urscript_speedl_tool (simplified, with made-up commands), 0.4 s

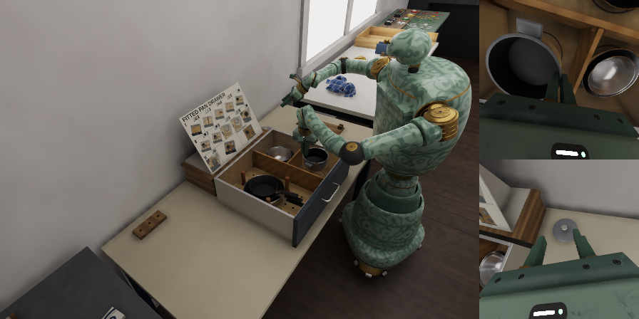R 185 821 1501, -72 67 18, 24 0 97, 52. L 245 898 1128, 3 100 -1, -79 3 61, 6. Base. Camera 1768, -5 63 78, 100 8 0

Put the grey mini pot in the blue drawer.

right: speedl(in_tool([0.000, 0.000, 0.000, 0.00, 0.00, 0.00]), a=5)
right: rq_move(134)
left: speedl(in_tool([0.000, 0.005, 0.100, 0.00, 0.00, 0.00]), a=5)
left: rq_move(255)
set_base([0.000, 0.000, 0.000])
